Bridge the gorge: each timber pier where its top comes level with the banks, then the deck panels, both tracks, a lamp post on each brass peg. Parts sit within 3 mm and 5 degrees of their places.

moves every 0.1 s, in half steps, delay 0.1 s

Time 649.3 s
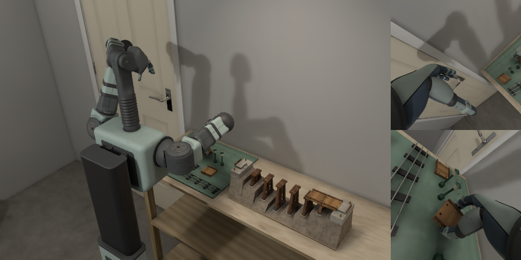C532 R493798683500600500476500597053t513506605i520572606m506572605r492534550e515710602 L425698707499600500440499420080t513510603i518411604m503411605r489410602e412643621

R532408457500508500500
R552432434500512500500m499492499r500501498
R564458421500516502500
R573470413500520502500
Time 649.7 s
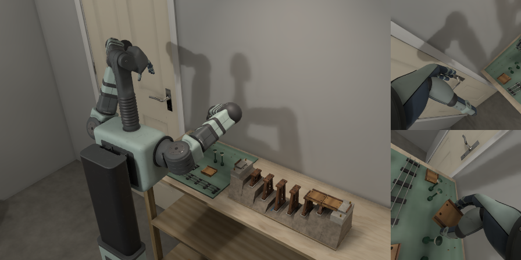C532 R499779675500600500482500598053t513506605i520572606m505572605r492534548e523695592 L425698707499600500440499420080t513510603i518411604m503411605r489410602e412643621

R573470413500520500500
R569466414498518500500r499501500e544476411
R567464414498518500500
R569462414500518500500
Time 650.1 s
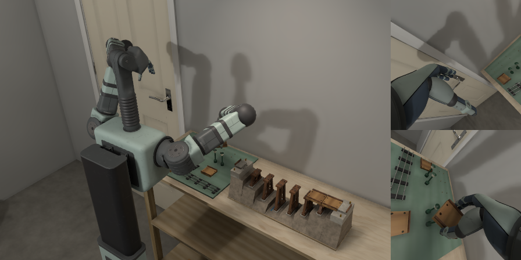C532 R514773657500600500496500600053t513506605i519572606m505572605r492535547e534688574 L425698707499600500440499420080t513510603i518411604m503411605r489410602e412643621

R569462416500518500500
R569466416498518500500
R571472414498520500500
R571484412498520498500e513514403
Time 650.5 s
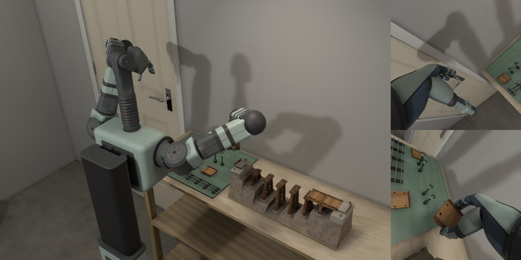C532 R529765639500600500509500600053t513506605i519572606m505572605r491536547e539685552 L425698707499600500440499420080t513510603i518411604m503411605r489410602e412643621

R571494412500520498500
R571500412500520500500
R573502411500520500500
R573502413498520500500
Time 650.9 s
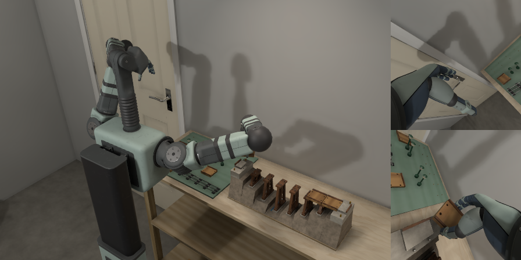C532 R545763621500600500524500597053t513506605i519572606m505572605r491536547e541689531 L425698707499600500440499420080t513510603i518411604m503411605r489410602e412643622

R573502413498520498500
R571500412500520498500
R569500412500520500500
R571498412498520500500
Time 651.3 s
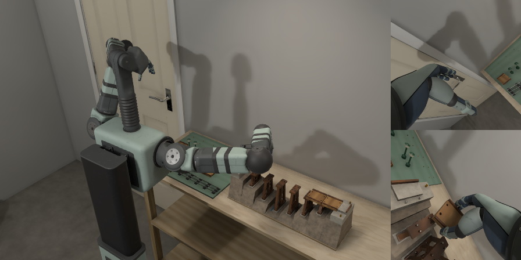C532 R561764602501600500538499593053t513506605i519572606m505572605r491536547e538699513 L425698707499600500440499420080t513510603i518411604m503411605r489410602e412643622

R571496412498520500500
R571490414500520498500
R569488414500518498500
R569486414498518500500t500516498
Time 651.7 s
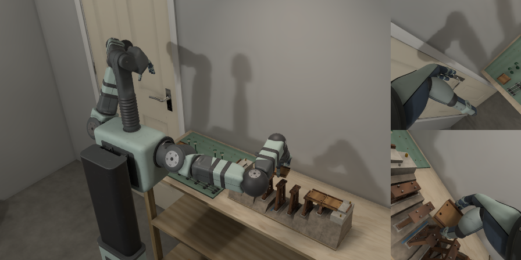C532 R576763583500600501551499586053t513506605i519572606m505572605r491536547e533713502 L425698706499600500440499420080t513510603i518411604m503411605r489410602e412643622

R569486414498520500500
R555502430498516498500e495502491
R538520450498512498500e495502493
R519524475
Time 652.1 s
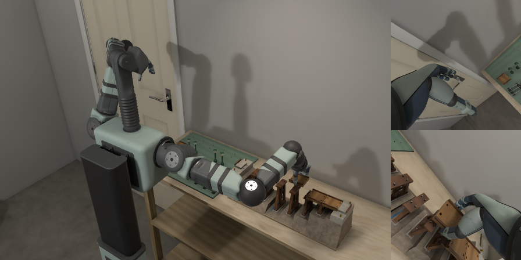C532 R590762566500600500562500579053t512506604i519572606m505572605r491536547e531718499 L425698706499600500440499420080t513510603i518411604m503411605r489410602e412643622

R505516493
R498510500
R496504501
hold
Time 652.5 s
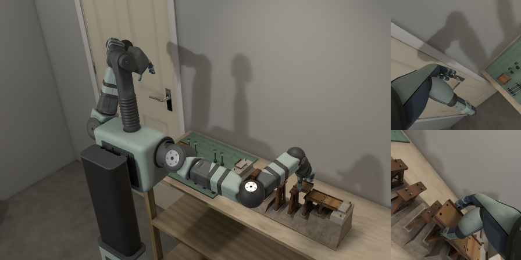C532 R593766563500600499564500577053t512506604i519572606m505572605r491536547e530719498 L425698707499600500440499420080t513510603i518411604m503411605r489410602e412643622

hold
hold
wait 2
R494498501
R494498503
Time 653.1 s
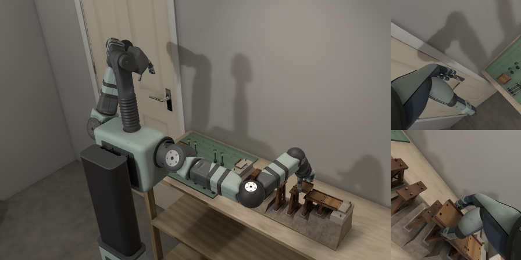C532 R593766563501600499564500577053t512506604i519572606m505572605r491536547e530719498 L425698706499600500440499420080t513510603i518411604m503411605r489410602e412643622

hold
hold
R496498499
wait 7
R496500499502502500500
R496502499506502501500
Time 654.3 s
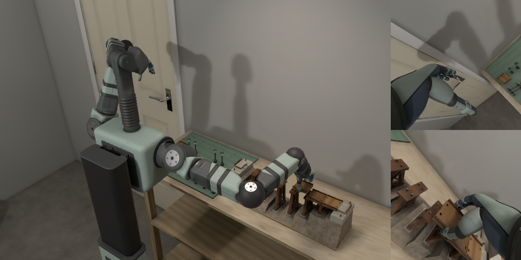C532 R593767563501600499564500577053t512506604i519572606m505572605r491536547e530719498 L425698706499600500440499420080t513510603i518411604m503411605r489410602e412643622

R494504499506502503500
R496508499
R496508501
R498508500
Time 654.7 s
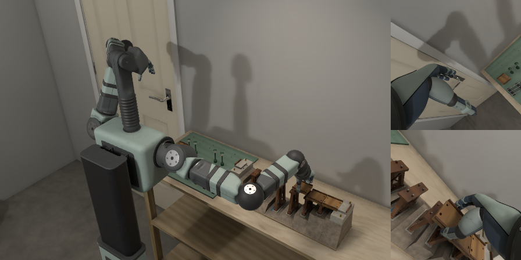C532 R592768563499600503565498576053t512506604i519572606m505572605r491536547e529721498 L425698706499600500440499420080t513510603i518411604m503411605r489410602e412643622

R498508498
R498510498
R496510499
R496510499
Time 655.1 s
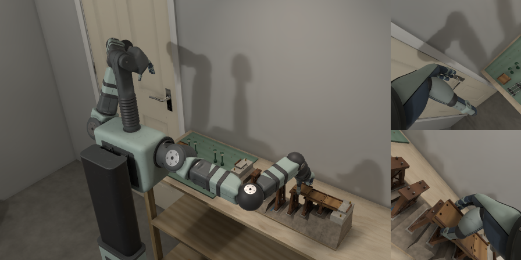C532 R593770563499600503565499576053t512506604i519572606m505572605r491536547e529721497 L425698707499600500440499420080t513510603i518411604m503411605r489410602e412644622

hold
hold
Rt501516499i500491499m500493499
R498500500t500507500i500496500m500497500
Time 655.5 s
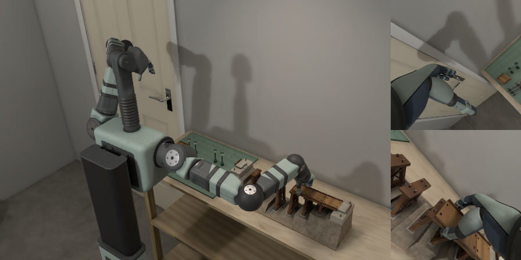C532 R592772563499600503565499576053t512506604i519572606m505572605r491536547e529722497 L425698706499600500440499420080t513510603i518411604m503411605r489410602e412643622

Rt500499500i500501500m500500501
Rm500501500
Ri500501500
Rt500499500i500501500m500501499
Ri500502500m500502500
Rt500495500i500505500m500505500r500500501
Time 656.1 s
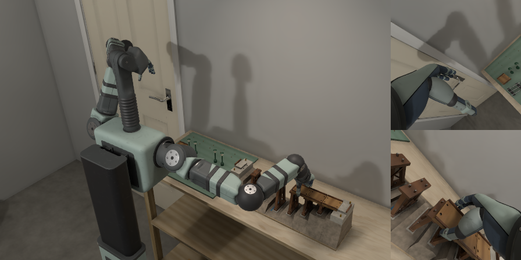C532 R593772563499600503565499576057t512504604i520573606m505573605r491536547e529722497 L425698706499600500440499420080t513510603i518411604m503411605r489410602e412644622

Rt500492500i500508500m500508500r500499504
Rt501494500i500506500r501498505
Rr501498505
Rr500499504
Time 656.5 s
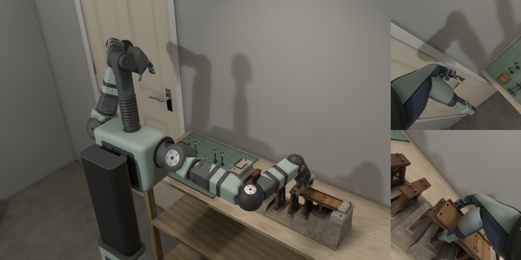C532 R593772563499600503565499576071t512497604i520581606m505580605r491535551e529722497 L425698706499600500440499420080t513510603i518411604m503411605r489410602e412644622

Rr500500503
R494482501
R490458503
R471452522
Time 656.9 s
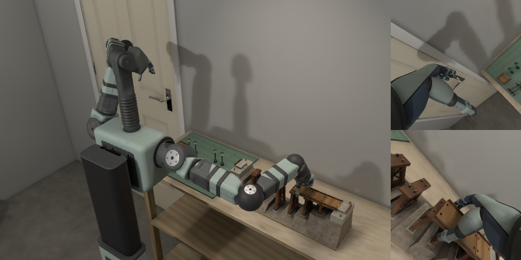C532 R592771563499600503565498576072t513497604i520581606m505582605r492534555e529722497 L425698706499600500440499420080t513510603i518411604m503411605r489410602e412644622

R442460546
R422478565
R413492572
R411500575500500498500
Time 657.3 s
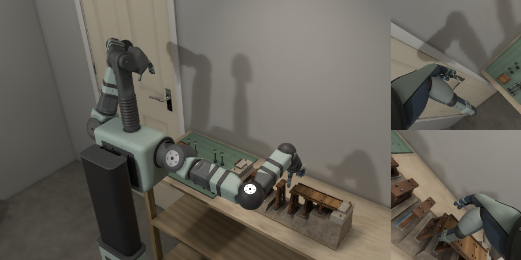C532 R583764572499600503565498576072t513497604i520581606m505582605r492534555e530720498 L425698706499600500440499420080t513510603i518411604m503411605r489410602e412643622

R411498575
R411494575500500500500
R413490574
R411486575
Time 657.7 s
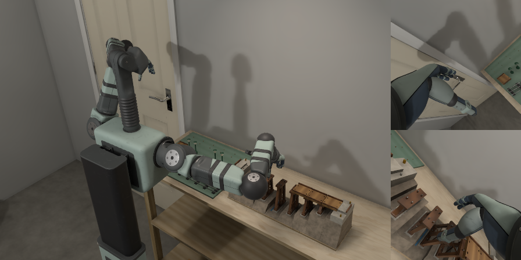C532 R565764588500600502565498576072t513497604i520581606m505582605r492534555e534712503 L425698706499600500440499420080t513510603i518411604m503411605r489410602e412644622

R411484575
R409486575
R411488575500500500500
R413502572
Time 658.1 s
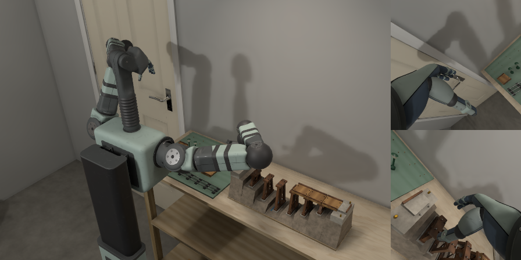C532 R546761604500600502565499576072t513497604i520581606m505582605r492534555e539692520 L425698707499600500440499420080t513510603i518411604m503411605r489410602e412643622

R415520572
R418540568e485476643
R424556565e481502642
R428566560e475520639
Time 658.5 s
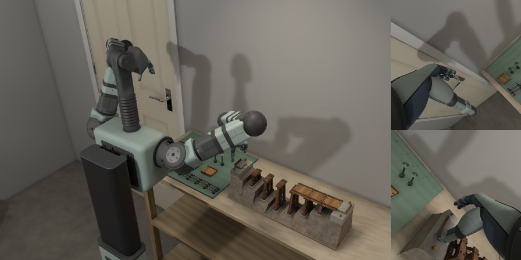C532 R529766619500600501565499576072t513497604i520581606m505582605r492534555e538680549 L425698707499600500440499420080t513510603i518411604m503411605r489410602e412643621

R429568558e466530632
R429568558500498500500e456540623
R429568558e451550612
R431568558500500500500
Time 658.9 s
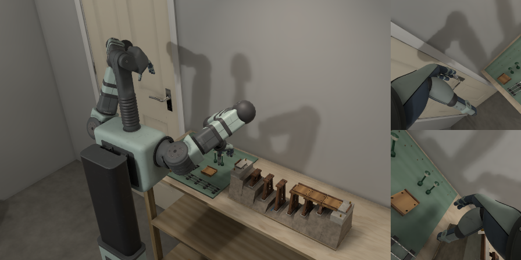C532 R514780632500600501564500576072t513497604i520581606m505582605r492534555e531685577 L425698707499600500440499420080t513510603i518411604m503411605r489410602e412643621

R433570556
R440564549
R451554539
R469540522
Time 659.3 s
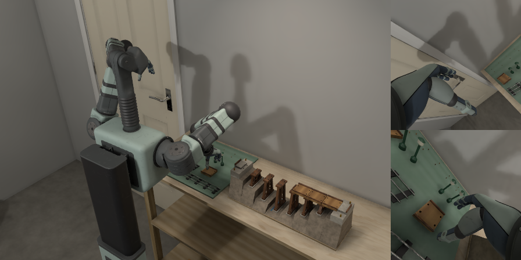C532 R500795645499600500564500576072t513497604i520581606m505582605r492534555e519697597 L425698707499600500440499420080t513510603i518411604m503411605r489410602e412644621

R487528508
R498514500
R500508498
hold
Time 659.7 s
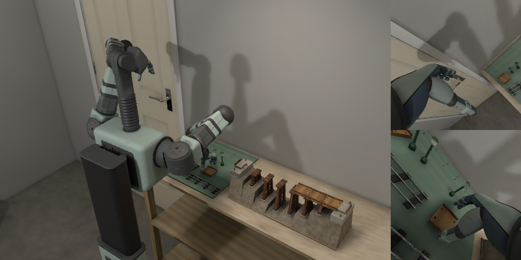C532 R496802648499600500564500576072t513497604i520581606m505582605r492534555e515703602 L425698707499600500440499420080t513510603i518411604m503411605r489410602e412644621

hold
hold
hold
R501500496
R503500495
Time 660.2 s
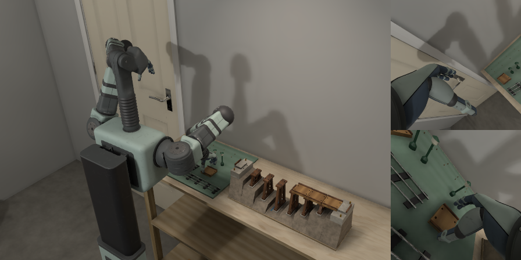C532 R496802648499600501564500577072t513497604i520581606m505582605r492534555e515703602 L425698707499600500440499420080t513510603i518411604m503411605r489410602e412644621

hold
hold
R499498496
hold
R500498498
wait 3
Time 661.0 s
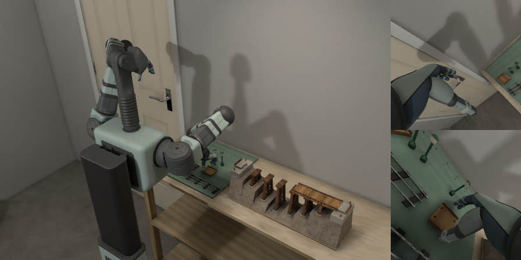C532 R497802648499600501564500577072t513497604i520581606m505582605r492534555e515703601 L425698707499600500440499420080t513510603i518411604m503411605r489410602e412644621

R500508498t500505500i500498500m500496500
R500518498t500506500i500496500m500495500
R499524496498500498500t500506500m500495500
R499522496498498498500t500506500i500497500m500495500
R502514498t500506500i500496500m500495500
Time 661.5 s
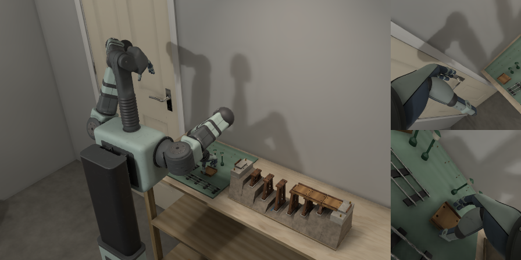C532 R497806648500600500564500577063t513502604i520578606m505577605r492534555e514706602 L425698707499600500440499420080t513510603i518411604m503411605r489410602e412644621

R502508498t500506500m500495500
R499504496t499501500i500496500m500495500
Ri500496500m501500500
Rt500504500i501500500m500499500
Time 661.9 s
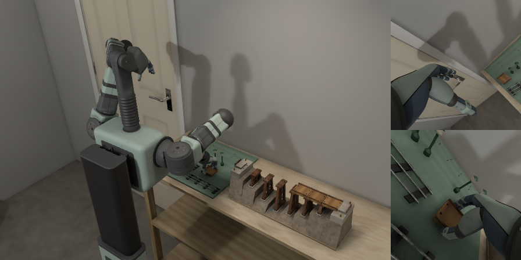C532 R497808648500600500564500577056t513506604i520574606m505574605r492534555e514707602 L425698707499600500440499420080t513510603i518411604m503411605r489410602e412644621

Rt501512500i500499500m500496500r500500499
Rt501518499i500496500m500493499r500500497
Rt501518499i499493500m500492499
Ri499492500m500490499
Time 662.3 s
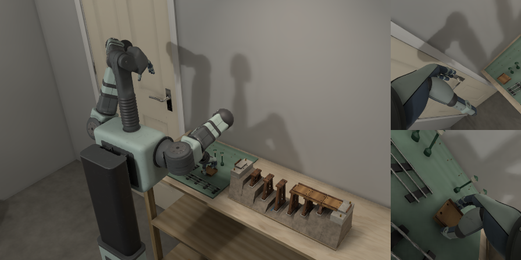C532 R497808648500600500564500577054t513508604i520574606m505574605r492534554e514707602 L425698707499600500440499420080t513510603i518411604m503411605r489410602e412644621

Rr500500498
Rt501516498r500500498
Rr500500498
R502488498e507498495
R503466494r500500498
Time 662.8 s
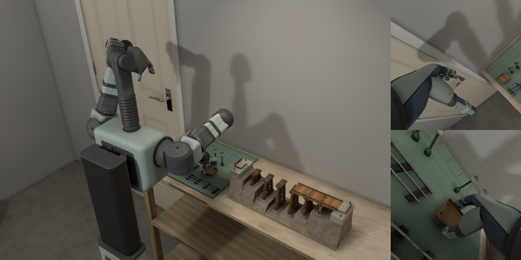C532 R497808648500600499564500577053t513508605i520574606m505573605r492534550e514707602 L425698707499600500440499420080t513510603i518411604m503411605r489410602e412644621

R512442486
R526422472
R539410462r500501499
R545406458
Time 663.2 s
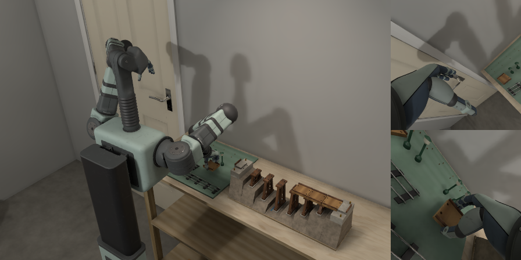C532 R501795644500600500564500577053t513508605i520574606m505573605r492534549e518699598 L425698707499600500440499420080t513510603i518411604m503411605r489410602e412644621

R545408458e544434425
R545408460
R545412458500500500500r500501499
R548416455
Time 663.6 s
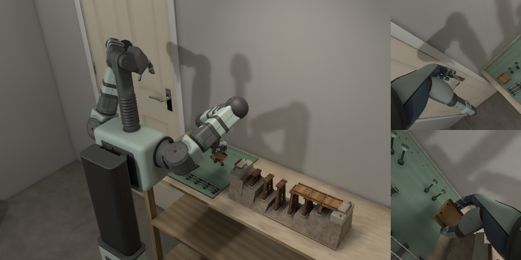C532 R511776636500600500564500577053t513508605i520574606m505573605r492535548e527684583 L425698707499600500440499420080t513510603i518411604m503411605r489410602e412644621

R557430446
R566452438
R575474431
R579494429e541540373
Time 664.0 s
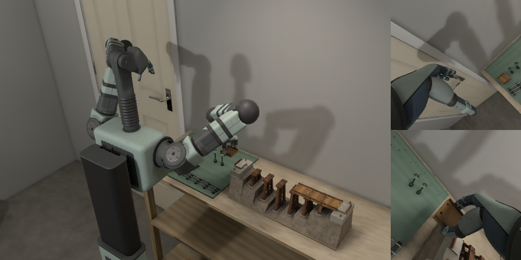C532 R523763624500600500564500577053t513508605i520574606m505573605r492536547e534676560 L425698707499600500440499420080t513510603i518411604m503411605r489410602e412644621

R581506426e535558372
R581508426
R579504429
R577502429
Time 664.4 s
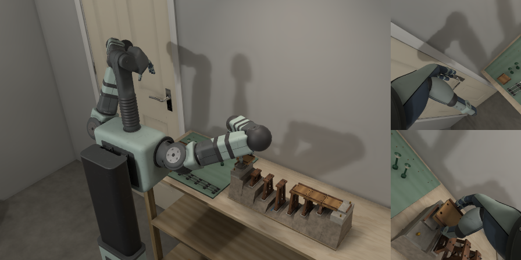C532 R541764609500600500564500577053t513508605i520574606m505573605r492536547e540687532 L425698707499600500440499420080t513510603i518411604m503411605r489410602e412643622

R579500427
R579500427
R579496429
R577492429
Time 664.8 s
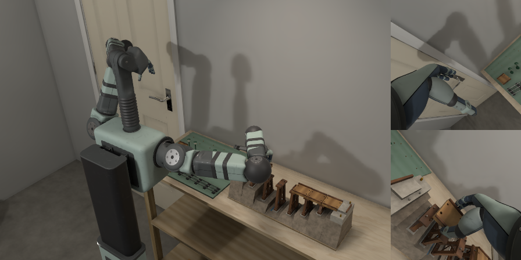C532 R558764593500600500564500577053t513508605i520574606m505573605r492536547e537703509 L425698706499600500440499420080t513510603i518411604m503411605r489410602e412643622

R577488429
R575486429
R566494438
R548512453
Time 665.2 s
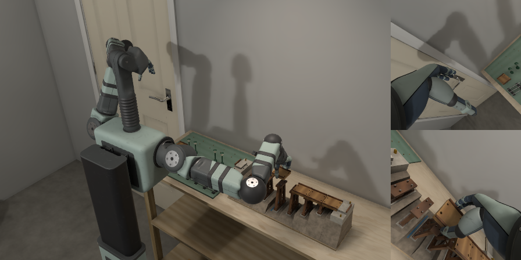C532 R575761579500600501564499577053t513508605i520574606m505573605r492536547e532717500 L425698706499600500440499420080t513510603i518411604m503411605r489410602e412643622

R528524472
R511522488
R501514496
R496508501
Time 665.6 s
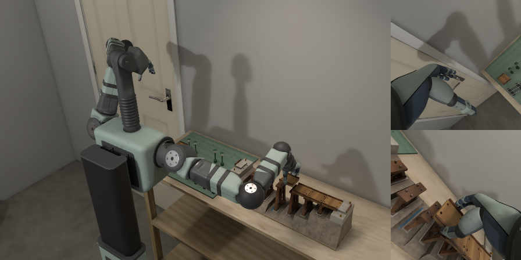C532 R581766573501600500564499577053t513508605i520574606m505573605r492536547e530720498 L425698706499600500440499420080t513510603i518411604m503411605r489410602e412644622

hold
hold
R498498498
hold
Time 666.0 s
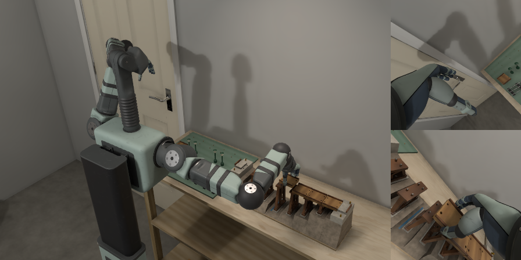C532 R581767573501600500564499577053t513508605i520574606m505573605r492536547e530721498 L425698706499600500440499420080t513510603i518411604m503411605r489410602e412644622

hold
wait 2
R494498501
hold
R494498501
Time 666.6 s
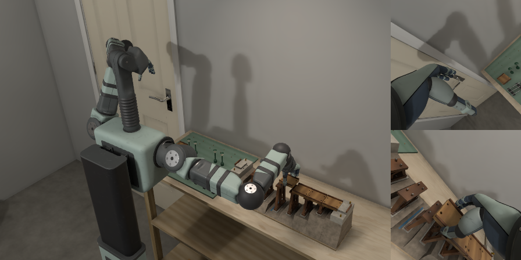C532 R580767574501600500564499577053t513508605i520574606m505573605r492536547e530721498 L425698706499600500440499420080t513510603i518411604m503411605r489410602e412644622

hold
hold
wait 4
R495500497
R495504497500498498500
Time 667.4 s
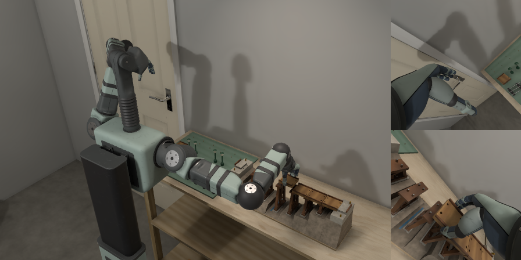C532 R580767574501600500564499577053t513508605i520574606m505573605r492536547e530721498 L425698706499600500440499420080t513510603i518411604m503411605r489410602e412644622

R495506497
R496506499
R498508498
R498510498
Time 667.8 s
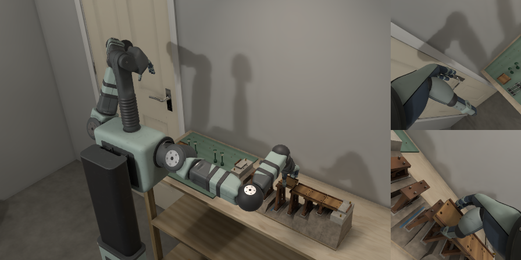C532 R580769573502600500563499578053t513508605i520574606m505573605r492536547e529722497 L425698706499600500440499420080t513510603i518411604m503411605r489410602e412644622

R498510498
R498508498
R498508498
R496508499
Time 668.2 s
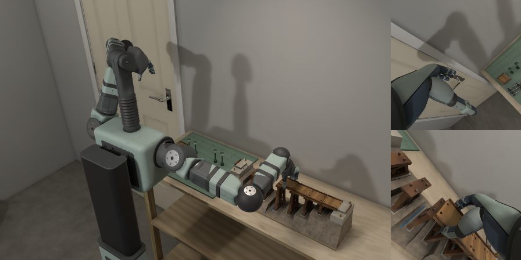C532 R580771573502600500563499578053t513508605i520574606m505573605r492536547e529723497 L425698706499600500440499420080t513510603i518411604m503411605r489410602e412644622

hold
hold
R498498500i500493500m499491499
Rt500507500i500496500m500496500
Rt500499500i500501500m501500500
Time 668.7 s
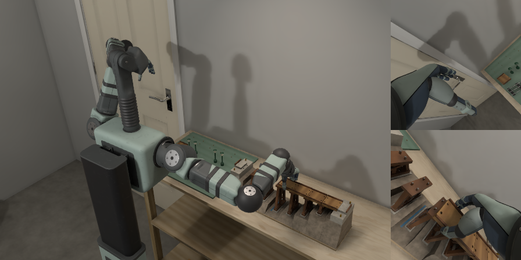C532 R580772573501600500563499578053t513508604i520574606m505573605r492536547e529723497 L425698706499600500440499420080t513510603i518411604m503411605r489410602e412644622

Rm500501500
Ri500501500m500501500
Rt500499500i500501500m500501500
Ri500502500m500502500
Rt500494500i500505500m500505500r500500501
Rt500491500i500508500m500507500r500499504
Ri500506500m500505500r500498505
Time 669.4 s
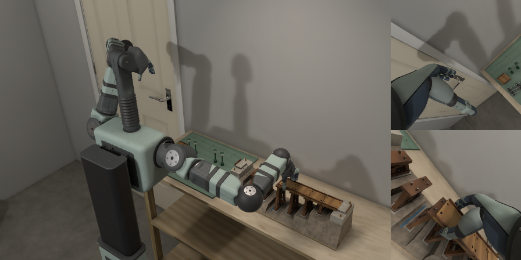C532 R580772573501600500563499578063t513503605i520579606m505578605r492536548e529723497 L425698706499600500440499420080t513510603i518411604m503411605r489410602e412644622

Rt500496500i500502500r500498505
R496498499i500499500r500499504
Rr500500503
R494482501i500499500r500500502
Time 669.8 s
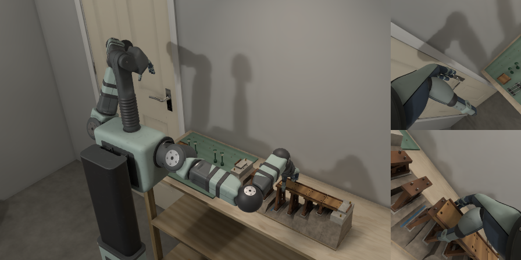C532 R580772573502600500563499578072t513497605i520582606m505582605r492533554e528723497 L425698706499600500440499420080t513510603i518411604m503411605r489410602e412644622

R492458503
R473450522500502500500r500500501
R444460546500506500500
R422478565500506500500
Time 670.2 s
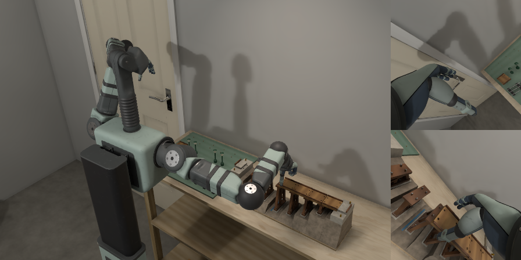C532 R577765576501600500564499577072t513497605i520581606m505582605r492534555e530721498 L425698706499600500440499420080t513510603i518411604m503411605r489410602e412643622

R413496572500506500500
R409506573500506500500
R405504570500508500500
R402500566500508502500
